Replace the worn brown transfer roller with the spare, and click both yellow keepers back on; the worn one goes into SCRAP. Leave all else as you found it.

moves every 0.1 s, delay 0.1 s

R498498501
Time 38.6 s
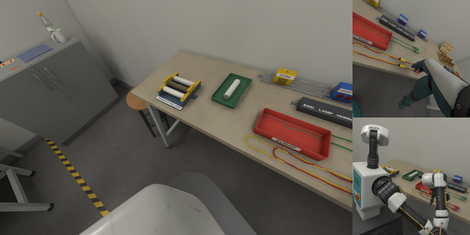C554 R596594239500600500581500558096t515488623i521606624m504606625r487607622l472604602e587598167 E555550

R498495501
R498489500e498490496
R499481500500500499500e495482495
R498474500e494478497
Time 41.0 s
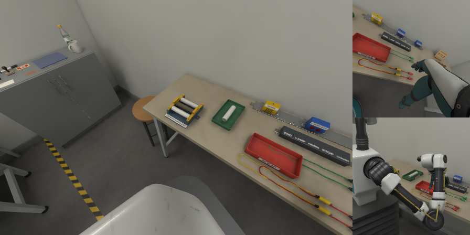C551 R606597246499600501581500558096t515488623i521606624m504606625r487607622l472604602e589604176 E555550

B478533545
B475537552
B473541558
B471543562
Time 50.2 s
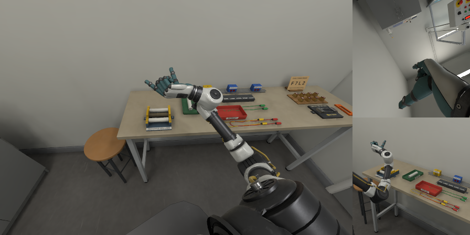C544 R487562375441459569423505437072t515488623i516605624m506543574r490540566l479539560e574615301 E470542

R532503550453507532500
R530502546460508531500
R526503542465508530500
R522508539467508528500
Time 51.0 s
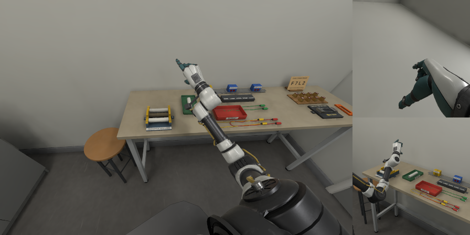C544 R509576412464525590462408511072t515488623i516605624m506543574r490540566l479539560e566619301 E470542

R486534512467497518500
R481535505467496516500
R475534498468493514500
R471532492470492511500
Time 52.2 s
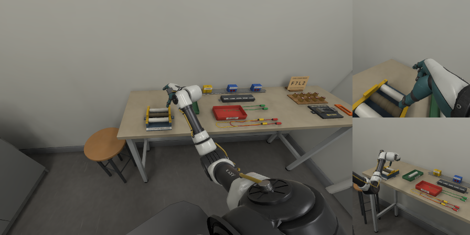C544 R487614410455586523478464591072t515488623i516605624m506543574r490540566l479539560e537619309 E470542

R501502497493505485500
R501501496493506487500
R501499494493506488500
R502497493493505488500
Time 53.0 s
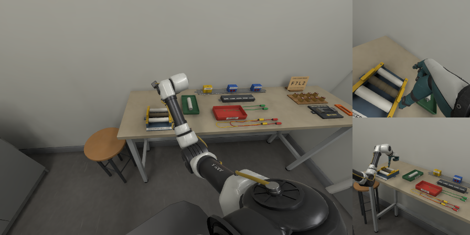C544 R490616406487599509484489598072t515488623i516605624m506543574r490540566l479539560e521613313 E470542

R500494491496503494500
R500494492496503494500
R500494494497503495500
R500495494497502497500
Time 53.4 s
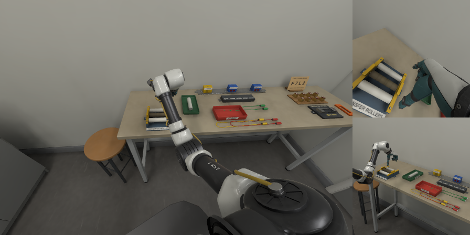C544 R491614403497600503488497599072t515488623i516606624m506543574r490540566l479539560e516611314 E470542

R500496495498501498500
R500497497499501498500
R500498498
hold
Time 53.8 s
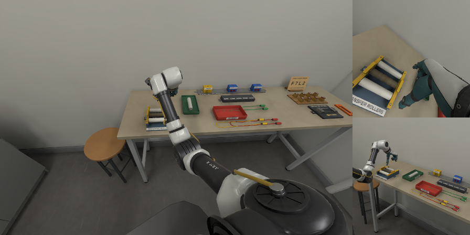C544 R491613401500600500490500600072t515488623i516606624m506543574r490540566l479539560e513609314 E470542

hold
R499498498
hold
R499497497
R499496497
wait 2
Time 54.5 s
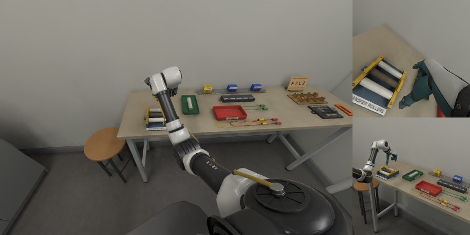C544 R491612401500600500490500600072t515488623i516606624m506543574r490540566l479539560e513609314 E470542

hold
R501506500t500509502i500491502
R503515501500501500500t500512501i500489501
R504521502t500512501i500488501
R503522502500501500500t500511500i500489500
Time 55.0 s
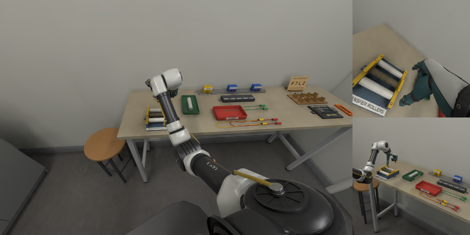C544 R491616401500600500491500600060t515495625i516597626m506543574r490540566l479539560e514610313 E470542

R502519501t500510500i500494500
R501512500t500504500i500495500
R500507499t500504500i500496500
R500504499t500506500i500492500m500500499r500500499l500500499
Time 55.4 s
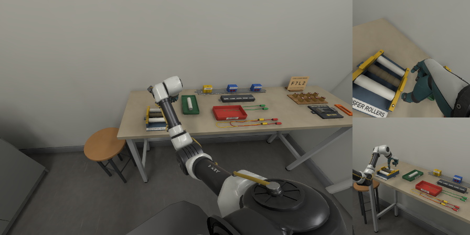C544 R492625402500600499491501600044t515507625i516588625m506543574r490540566l479539560e516613311 E470542

Rt501527497i501473497m500500497r500500497l500500498
Rt500507500i500492500m500500499r500500499l500500499
Rt499494500i499507500m500500501r500500501l500500501
Rt499486501i499516501l500500501
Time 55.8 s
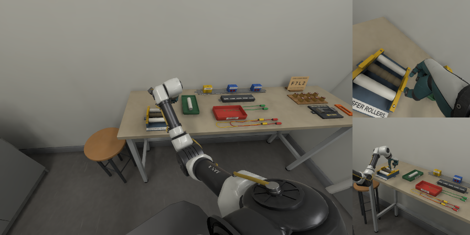C544 R492626403500600500491500600017t516524624i516568624m506543572r490540564l479539559e516614311 E470542

hold
Rt500497500
hold
R500498499
hold
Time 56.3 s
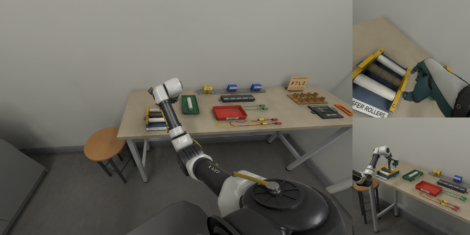C544 R492626403500600500491500600039t515509625i515584625m506543574r490540566l478539560e516614311 E470542

hold
R500505499
R500512498
R500515498
R500513498
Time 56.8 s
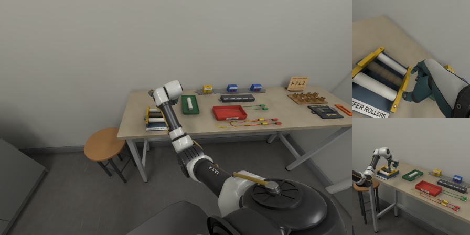C544 R493630403500600500491500600039t515509625i515584625m506543574r490540566l478539560e517615310 E470542

R500510499
R499508499
R499506498
R499504498
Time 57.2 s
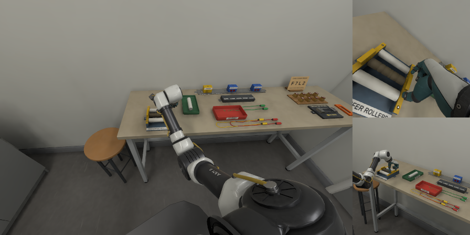C544 R493635403500600500491500600039t515509625i515584625m506543574r490540566l478539560e518617308 E470542

hold
R500502499
hold
hold
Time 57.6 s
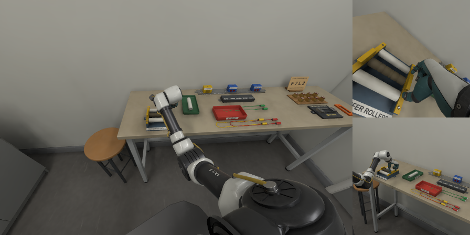C544 R492635403500600500492500600040t515509625i515584625m506543574r490540566l478539560e518617308 E470542

R500499498t500505500i500495500
R500497498
R500496498
Rt500504500i500495500
Ri500495500
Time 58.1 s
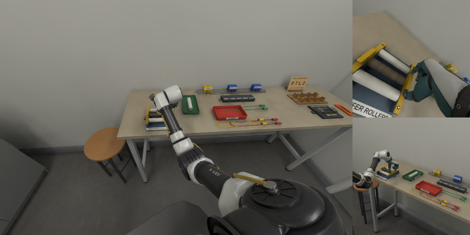C544 R493635402500600500491500600033t515513625i515579625m506543574r490540566l478539560e518617308 E470542

Rt500503500i500495500
Rt500504500i500501500
Rt501504499i501495499
Rt502515497i502484497m500500498r500500498l501501498
Rt502525495i503473494m500500497r500500497
R499494499t502528493i503471492m500500497l501500497
R499491499t502528493i503470492m500500497r500500497l501500497
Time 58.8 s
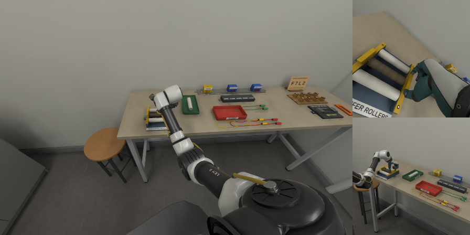C544 R493635402500600500491500600028t515517624i515577625m506543572r490540564l479540558e518617308 E470542

R499489499t502528493m500500497r500500497
R500487499m500500497r500500497l500500498
Rt503529492m500500497r500500497l500500498
R500498499
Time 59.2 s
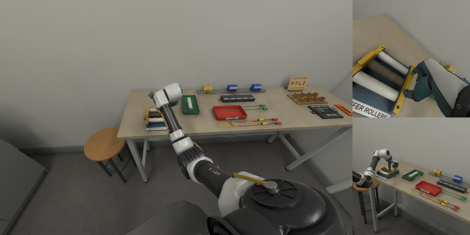C544 R493632403500600500491500600028t515517624i514576625m506544569r490540561l479540555e517616309 E470542

Rm500500497r500501497l500501498
hold
R500497498t501526493i505473493m500500497l500501498
R503493498t500523495i504476495m500501498r500501499
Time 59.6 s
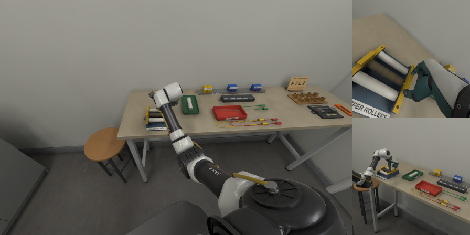C544 R493632403500600500491500600027t515517624i514576625m506544565r490541558l478540553e517616309 E470542

R508490499t500521496i503479496l500501499
R517492501t501519497i502480496m500501499r500501499l500501499
R524498501t501517497i502481496r499501499
R524508501i502482497r499501499
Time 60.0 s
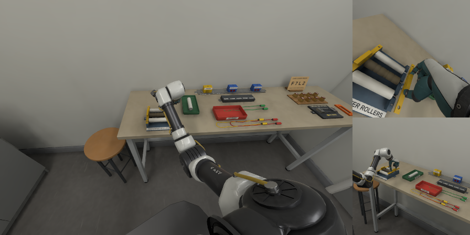C544 R497629403500600500491500600028t514517624i515576625m506545563r490541557l478541551e521616310 E470542

R518516500t502517497i502483497r499502499
R510521499t502516497
R503522499i501484497
R500519499
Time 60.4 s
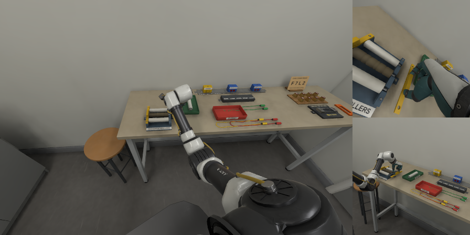C544 R504636404500600500491500600029t514517624i516576626m506545563r489543556l478542551e528618309 E470542

R500512499t501515498
R500507499
R500504498
hold
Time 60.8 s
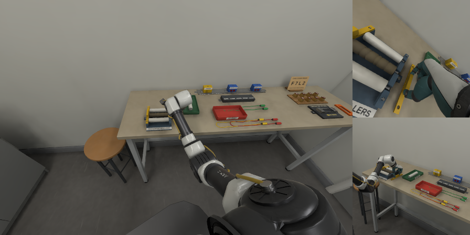C544 R505643404500600500491500600029t514516624i515576625m506545563r489543556l478542551e529620307 E470542

hold
R499498499
hold
Rt501512498i501489498
Rt500504500i500496500
R500499499t500499500i500501500
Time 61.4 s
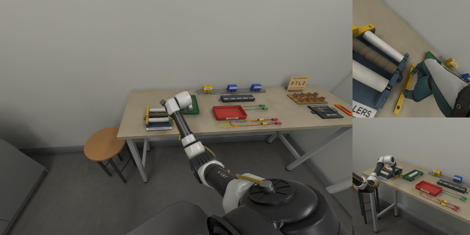C544 R505643404500600500491500600029t514516624i515576625m506545563r489543556l478542551e529620307 E470542

Rt500497500i500503500
Rt500495500i500505500
Rt500493500i500507500m500499505r500498504l501498504
R500496498t500495500m500498507r500499503l500499503
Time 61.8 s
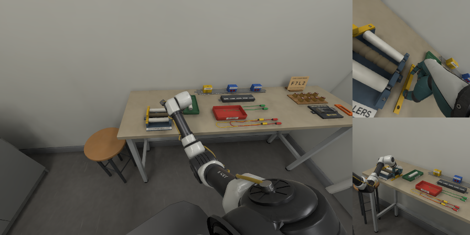C544 R505644404500600500491500600035t514512624i515581625m506545563r489543556l478542551e529620307 E470542

R500488498t501498500m500498508r500498507l501498506
R499479499i501500500m500500506r500499504l500499503
R498471499m500501504r500500504l500500503
R495468498r500500502l500500502
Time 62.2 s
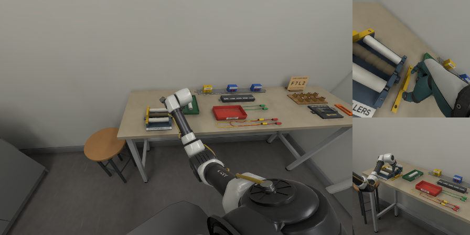C544 R505638404500600500491500600040t515509624i515585625m506543572r490541562l478539557e529619308 E470542

R485473498r500500502l501499502
R473483497m500500501r500500502l501499502
R460491495r500500502
R451495494r500499501
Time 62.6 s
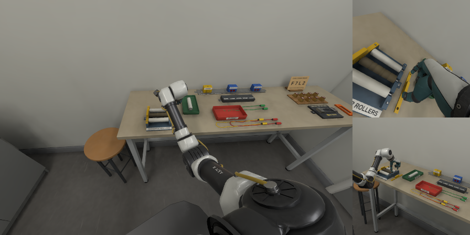C544 R496629403500600500492500600040t515509624i516584625m506544574r490541565l478539559e522616311 E470542

R447497494r500499501
R448498494
R450499495
R453499495
